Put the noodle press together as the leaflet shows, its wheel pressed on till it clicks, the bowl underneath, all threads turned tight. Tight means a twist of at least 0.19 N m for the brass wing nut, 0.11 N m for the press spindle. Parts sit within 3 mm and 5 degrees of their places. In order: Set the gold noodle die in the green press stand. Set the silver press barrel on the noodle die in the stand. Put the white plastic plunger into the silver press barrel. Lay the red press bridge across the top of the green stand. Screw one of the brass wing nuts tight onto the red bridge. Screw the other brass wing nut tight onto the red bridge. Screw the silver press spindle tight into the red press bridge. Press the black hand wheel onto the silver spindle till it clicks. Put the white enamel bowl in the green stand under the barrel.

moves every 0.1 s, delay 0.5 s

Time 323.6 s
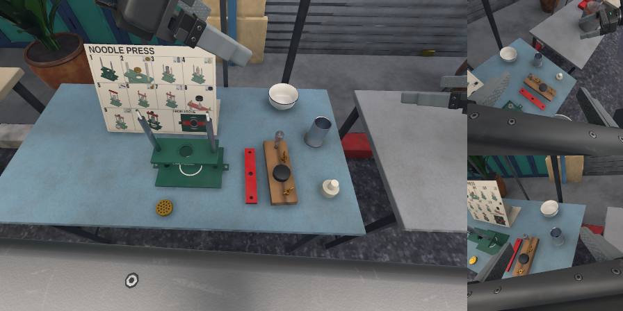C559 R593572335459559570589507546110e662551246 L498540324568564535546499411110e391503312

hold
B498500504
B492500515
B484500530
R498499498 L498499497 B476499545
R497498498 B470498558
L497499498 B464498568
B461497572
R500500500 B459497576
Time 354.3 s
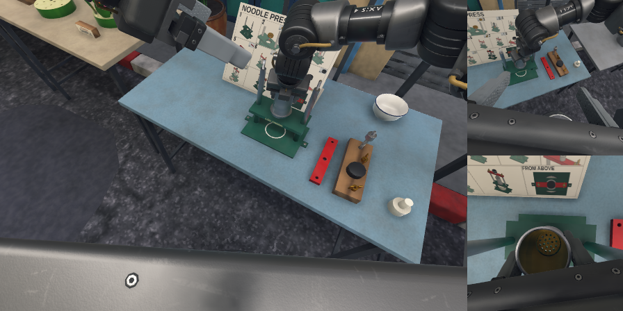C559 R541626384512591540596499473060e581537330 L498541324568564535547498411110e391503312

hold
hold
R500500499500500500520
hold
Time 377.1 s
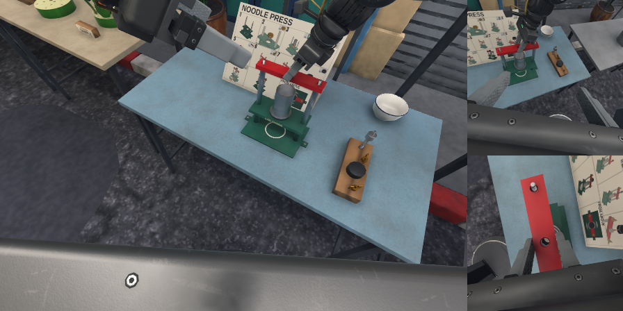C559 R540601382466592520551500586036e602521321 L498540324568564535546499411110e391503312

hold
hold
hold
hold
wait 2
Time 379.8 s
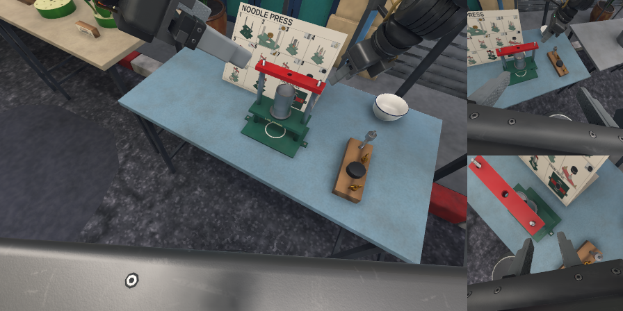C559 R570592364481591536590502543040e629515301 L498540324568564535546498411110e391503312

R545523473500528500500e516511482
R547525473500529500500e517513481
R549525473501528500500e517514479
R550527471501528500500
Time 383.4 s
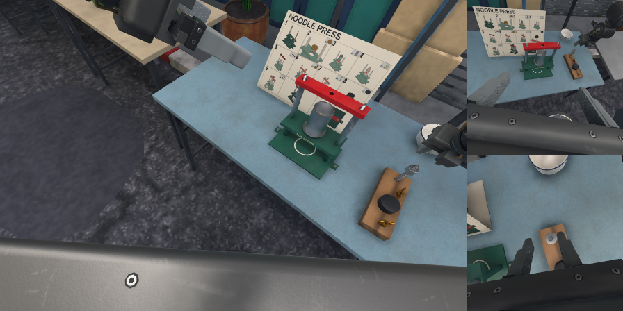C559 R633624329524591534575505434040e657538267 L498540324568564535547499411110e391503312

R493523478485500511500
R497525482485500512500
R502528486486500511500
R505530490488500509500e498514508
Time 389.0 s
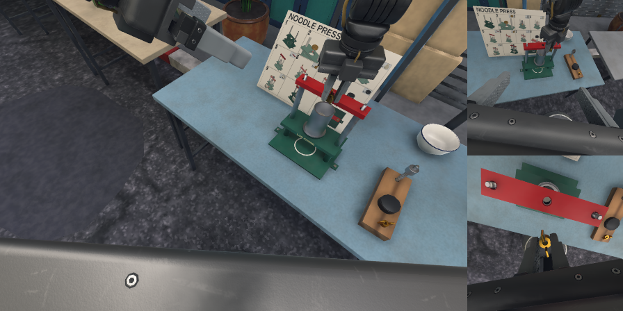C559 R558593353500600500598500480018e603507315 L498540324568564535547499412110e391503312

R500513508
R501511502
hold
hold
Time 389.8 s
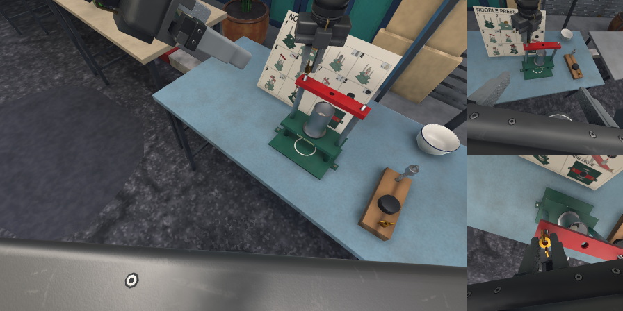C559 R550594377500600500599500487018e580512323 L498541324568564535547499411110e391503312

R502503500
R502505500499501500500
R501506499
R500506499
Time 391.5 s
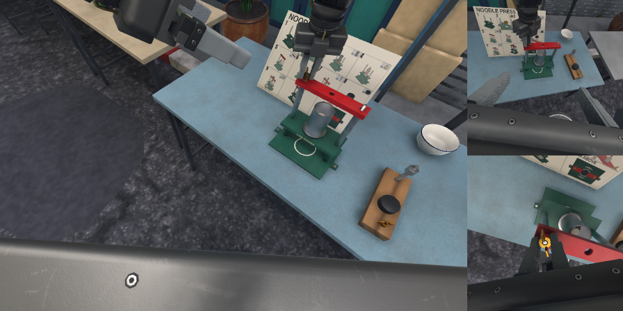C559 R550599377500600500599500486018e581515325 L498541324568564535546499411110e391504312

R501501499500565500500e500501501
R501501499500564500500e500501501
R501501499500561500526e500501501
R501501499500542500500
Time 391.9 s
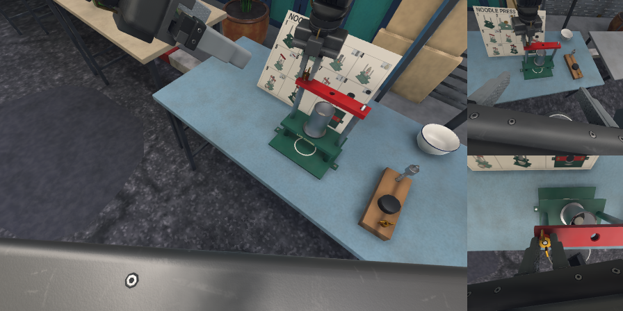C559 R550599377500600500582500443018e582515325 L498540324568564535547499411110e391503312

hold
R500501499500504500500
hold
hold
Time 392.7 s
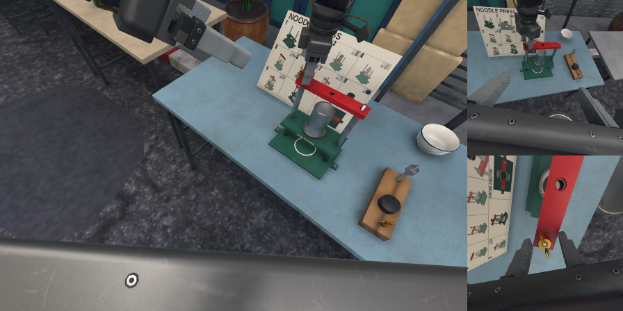C559 R550599377500600500476500403044e582516325 L498540324568564535546499411110e391503312

R485500509500490500500
R483500511500486500500
R487500515500485500500
R496500518500485500500
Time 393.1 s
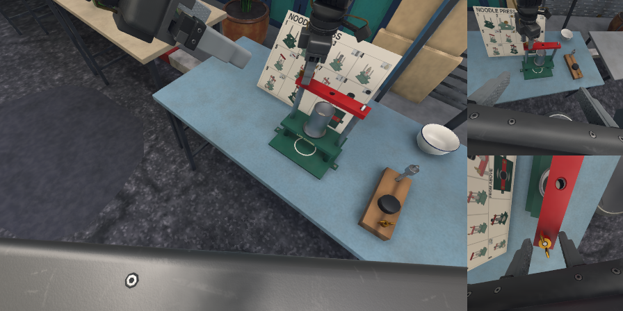C559 R551599377500600500476500403044e582516325 L498540324568564535547499411110e391503312

R502501518500485500500
R509500514500485500500
R513500508501485500500
R516500504501485500500
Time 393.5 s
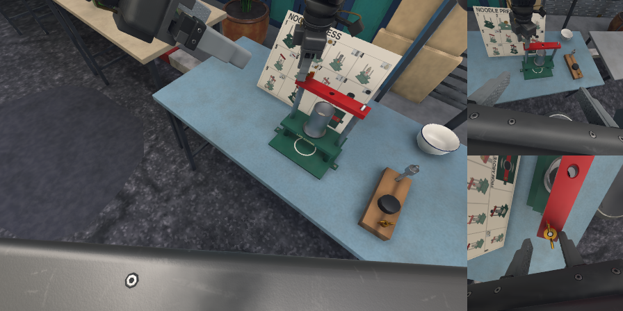C559 R546599381500600500486500401044e575517326 L498540324568564535547499411110e391503312

R518500500500485500500
R516500495500485500500
R511500488500485500500
R504499482500485500500
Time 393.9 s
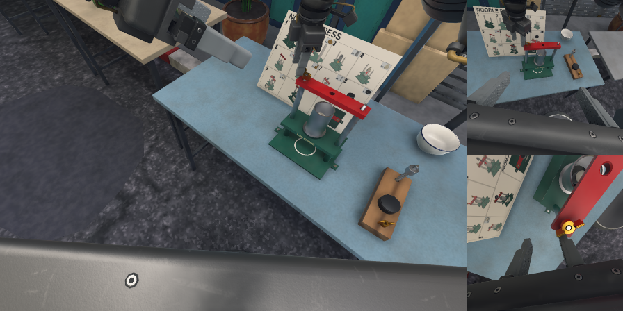C559 R546599387500600499506499400044e566520327 L498540324568564535547499411110e391503312

R499499480500486500500
R492499481500486500500
R485500484500485500500
R479500487500485500500
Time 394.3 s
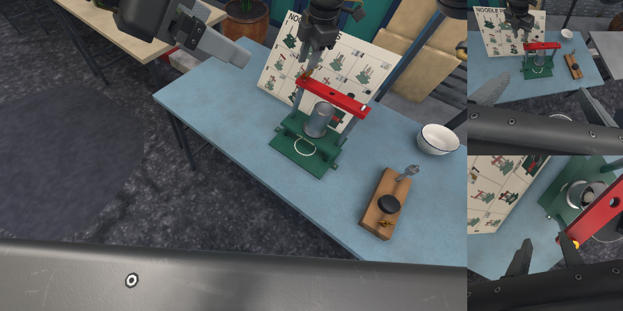C559 R552599387500600499526499403044e570518327 L498540324568564535546499411110e391503312

R477500489500485500500
R478500495500485500500
R481500503500485500500
R484500510500486500500e479508505
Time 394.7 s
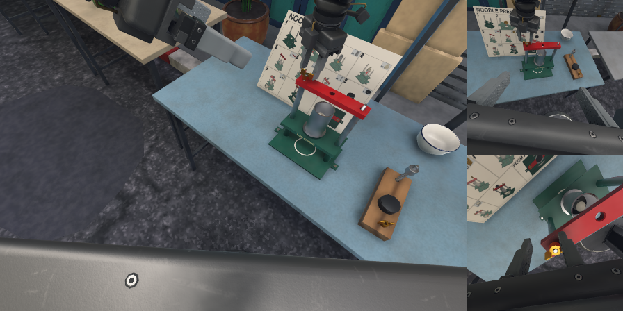C559 R553599381500600500543500410044e578513324 L498540324568564535546499411110e391503312

R488500514500486500500e479512506
R496500515500485500500e484512505
R504500515500485500500e488509504
R510500514500485500500e492510504
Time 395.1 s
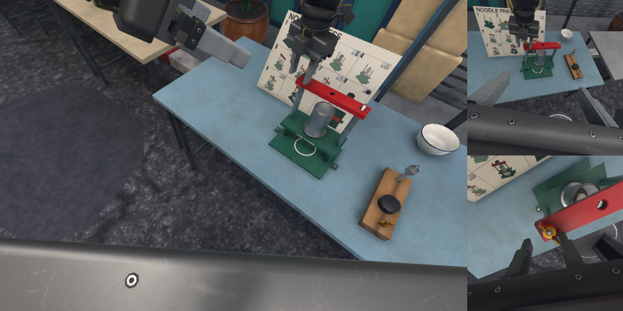C559 R545599377500600500561500420044e576511324 L498540324568564535546499411110e391503312

R513500512500486500500
R515501507500485500500
R516501499500485500500e515499499
R515500491500485500500
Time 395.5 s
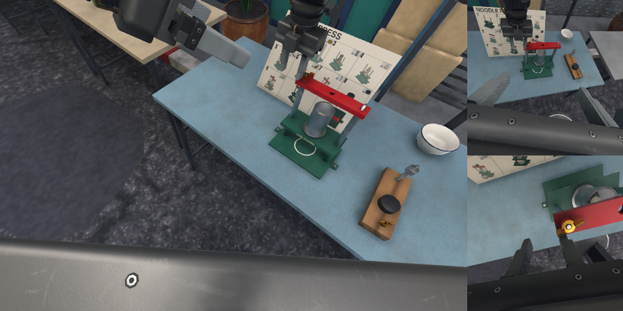C559 R540599381500600500575500433044e568514325 L498540324568564535547499411110e391503312

R514499485500486500500
R507499481500486500500
R500499478500485500500
R494500476500485500500
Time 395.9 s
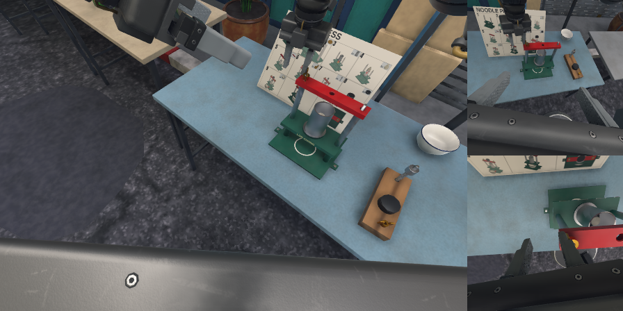C559 R544599385500600499586499449044e566517326 L498541324568564535546499411110e391503312

R492500477500485500500
R488500482500485500500
R486500488500486500500
R488500494499491500500
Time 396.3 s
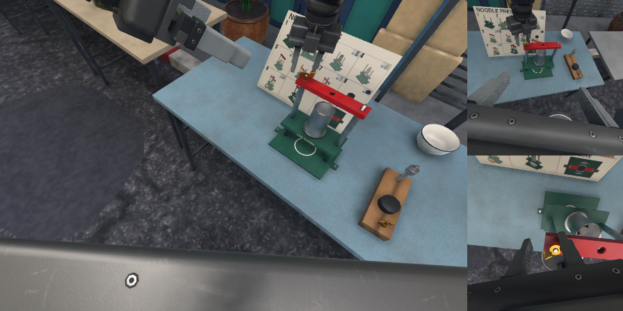C559 R549599381500600500594500467044e575514325 L498540324568564535546499411110e391503312

hold
hold
R500499500500500501500
hold
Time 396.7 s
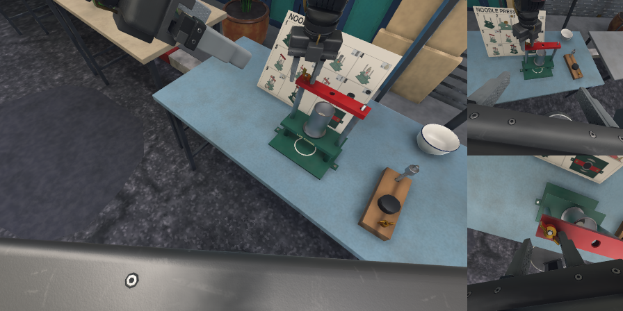C559 R546599372500600500599500489044e580510323 L498540324568564535546499411110e391503312

hold
R493500501500495500500
R487500503500490500500
R487500508500486500500
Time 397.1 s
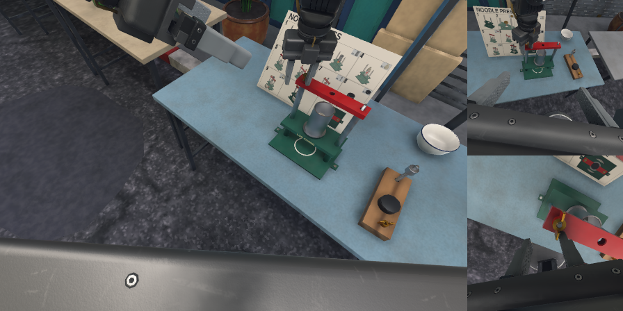C559 R544599371501600499600499494044e579510323 L498540324568564535547498411110e391503312

R492500513500485500500
R497500517500485500500e485509505
R499500517501485500500e486509505
R506501514501485500500e494508504
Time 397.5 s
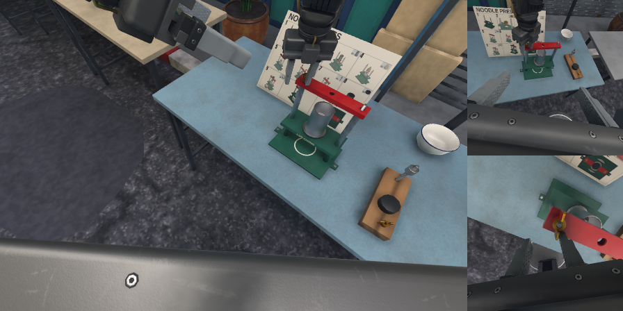C559 R543599371500600500600500496044e578510323 L498540324568564535546499411110e391503312

R512501510500485500500e501506502
R518500504500485500500e510504501
R520500499500485500500e517501499
R519500491500485500500e524498497
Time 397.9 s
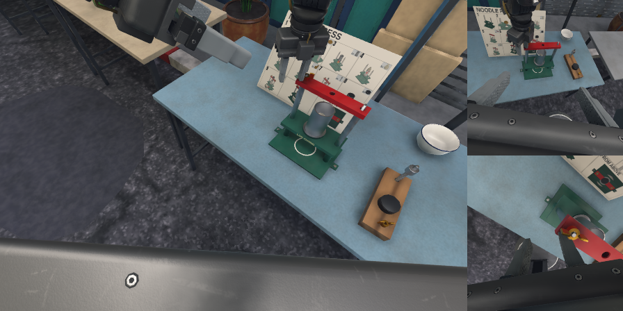C559 R539599375500600499599500515044e572511324 L498540324568564535547499411110e391503312

R516500484500486500500e527495495
R513500479500485500500
R511499478500485500500
R505499478500485500500
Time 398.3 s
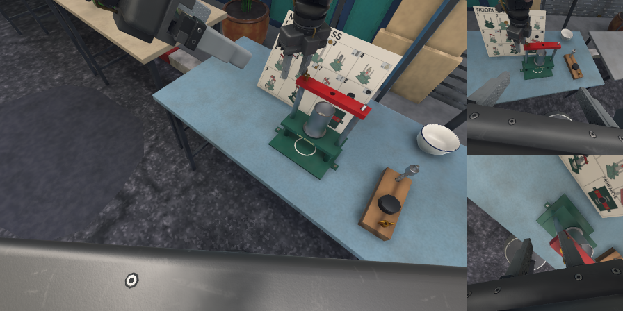C559 R543599380500600499594500534044e572514325 L498540324568564535547499411110e391503312

R497500480500486500500
R489500484500486500500
R485500488500485500500
R484500496499485500500
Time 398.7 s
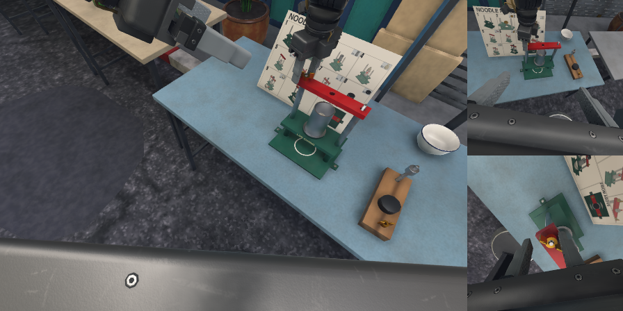C559 R549600375500600500586500551044e581512323 L498541324568564535546498411110e391503312

R485500504499485500500
R486500510500486500500
R487500512500485500500
R494500514500485500500
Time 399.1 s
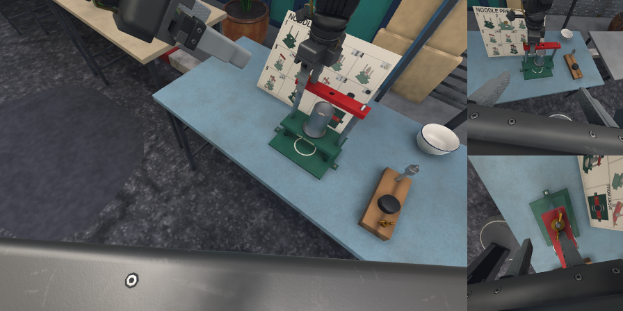C559 R548599367500600500573500569044e586509321 L498540324568564535546499411110e391503312

R502500516500485500500
R510500515500485500500e498507503
R515500513500485500500e505511504
R519501506500486500500e514508501
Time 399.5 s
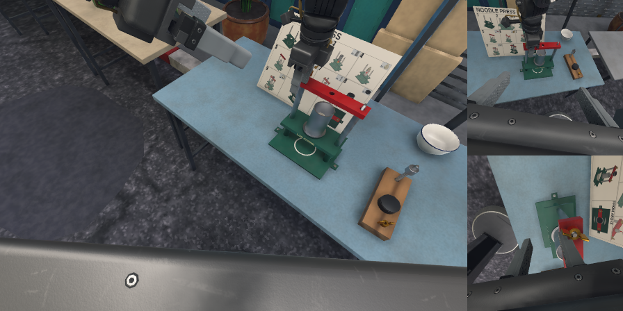C559 R543599368500600500560500580044e581508322 L498540324568564535547499411110e391503312

R521501501500487500500e517502498
R516500501500491500500
R510499505
R503499506
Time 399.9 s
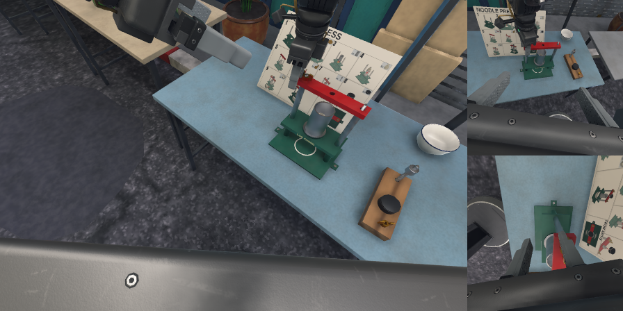C559 R543599373500600499543500590044e576510323 L498540324568564535547499411110e391503312

R500500503500500500500
hold
R500500500500500500460
R501500500500500500460
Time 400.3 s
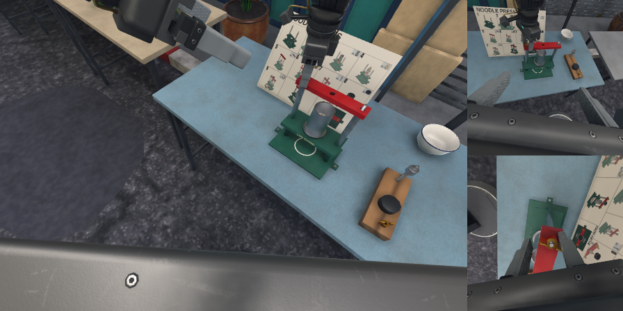C559 R550600375500600499527501596044e581512323 L498540324568564535546499411110e391503312

R500500500500500500460
R500500500500500500470
hold
hold
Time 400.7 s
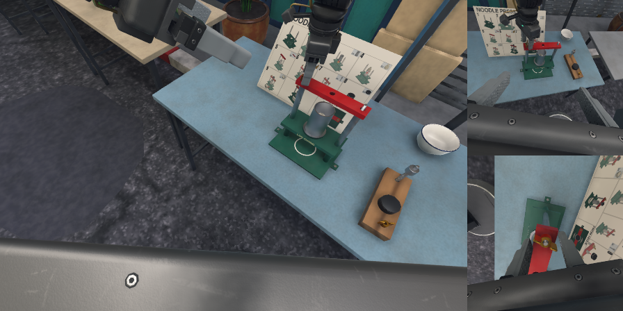C559 R551600376500600499526501597044e580512323 L498541324568564535547498411110e391503312

hold
hold
R499500499500517500500
R499500499500536500500
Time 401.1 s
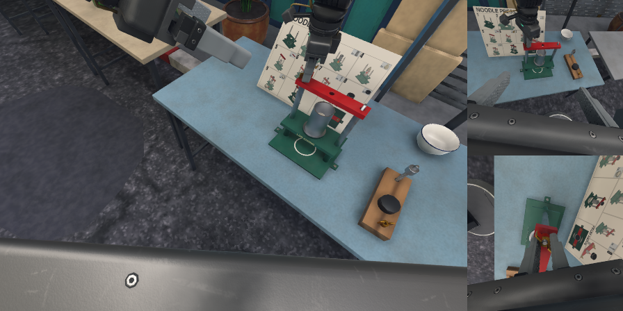C559 R551600377500600499526500597017e580512323 L498540324568564535547499411110e391503312

R499500499500553500500
R499500499500560500500
R500500500500563500500e504507502
R500500500500563500500e501502501
R500500500500556499500e500499499
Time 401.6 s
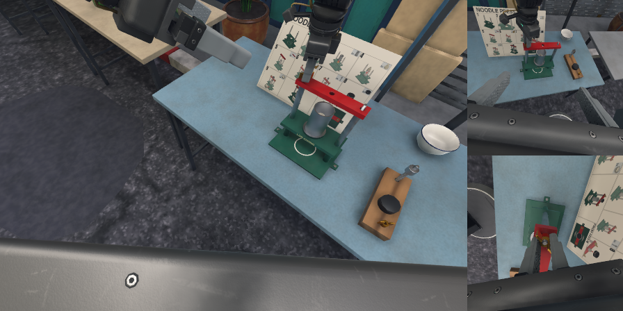C559 R551600377500600499537500593017e580512324 L498540324568564535546499411110e391503312

R500500500500549499500
R501500500500539499500e500499499
R501500500500531500500
R501500500500524499500
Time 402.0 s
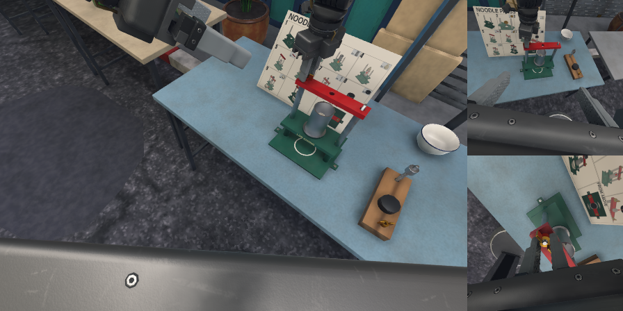C559 R550600377500600499591500541017e582516325 L498541324568564535547499411110e391504312

R501500500500519499500
R501500500500516500500e499497499
R501500500500516500500
R501500500500516500500
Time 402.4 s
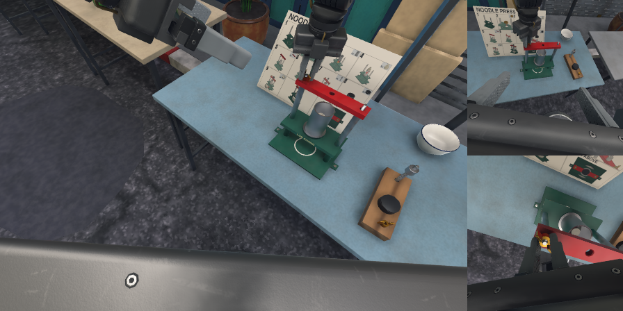C559 R550600376500600500598500481017e582517325 L498541324568564535547499411110e391503312

R501500500500516499500
R501500500500516499500e499500500
R502500500500516499500
R502500500500513500500
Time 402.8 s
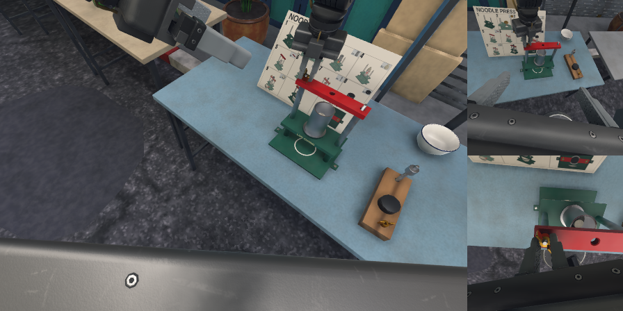C559 R550600377500600500589500455017e582516325 L498540324568564535547499411110e391503312

R502500500500510500500
R500500500500499500500
hold
hold
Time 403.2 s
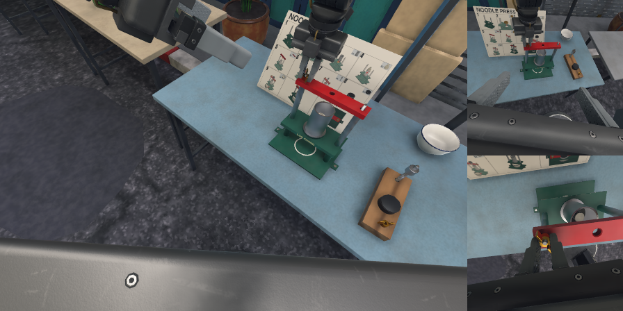C559 R550600377500600500580500440017e582517325 L498540324568564535547499411110e391503312

hold
hold
R500500499500504500500
R500500499500509500500e500498499
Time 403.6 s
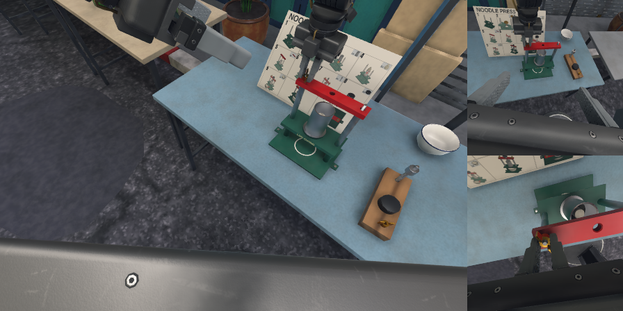C559 R550600377500600500576500435017e582517325 L498541324568564535546499411110e391503312

R501500499500513500500
R501500500500514500500e499497499
R501500500500511500500
hold
hold
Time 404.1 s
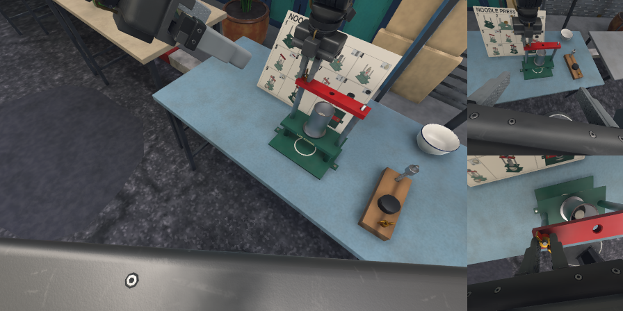C559 R550600377500600500576500435017e582517325 L498541324568564535546499411110e391503312

hold
R500500499500501500525
hold
hold
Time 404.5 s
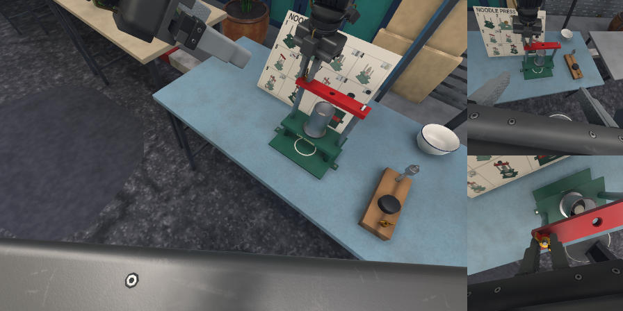C559 R550600377500600500566500425018e582516325 L498540324568564535547499411110e391503312

hold
hold
hold
R500494500
R500482500
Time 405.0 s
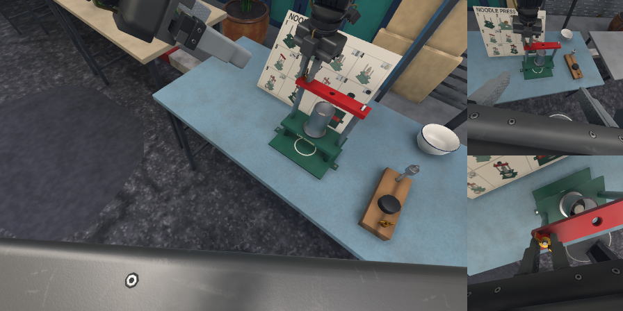C559 R550600377500600500566500425026e582516325 L498540324568564535546499411110e391503312

R503473496
R507473489501497500500e510475488
R515479479505494499514e531472480
R523484470512490498500e553472471
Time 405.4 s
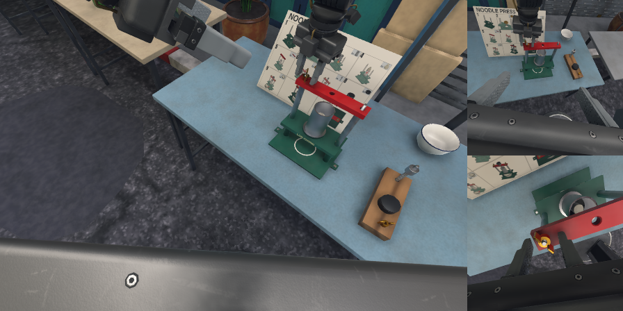C559 R550600377500600500565500424043e582516325 L498540324568564535547499411110e391503312

R527489465519488497500e565479465
R528492465523487495500
R527497464522486493500
R528501461517485489500
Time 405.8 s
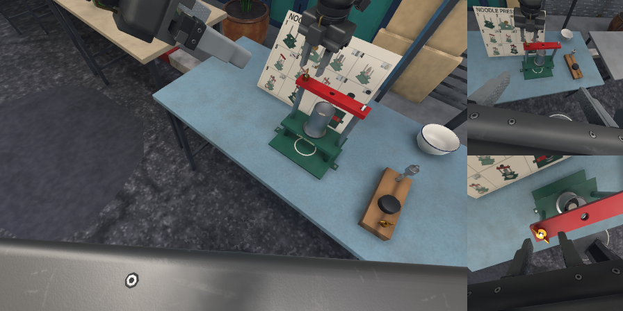C559 R552591374500600501567501426043e584510322 L498541324568564535546498411110e391504312

R531507457510485487500
R534512452503484486500
R536517450495484487500e522499482
R535521449488485490500e523503483
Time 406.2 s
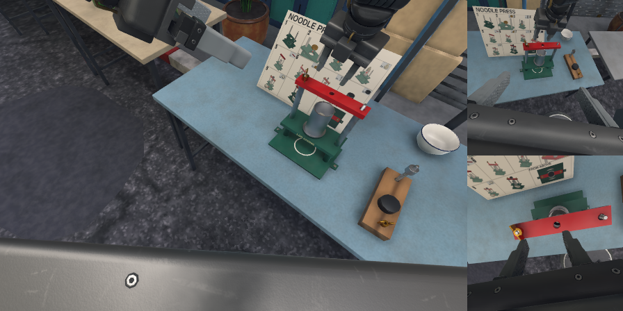C559 R562587362503596526578514439057e604502311 L498540324568564535546499411110e391504312

R532523451482486495500
R527525453478487501500
R526528454476487505500
R527532454478487507500
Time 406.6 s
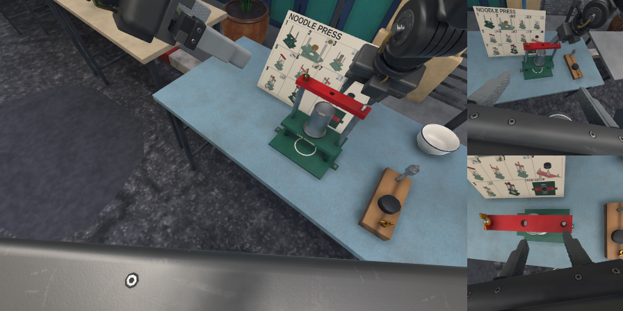C559 R574590346510591539590508457057e617500302 L498540324568564535546498411110e391503312

R528535454483488507500
R528537456490491505500e533533472
R527539459495494503500e531535471
R526541462498497501500e531543470
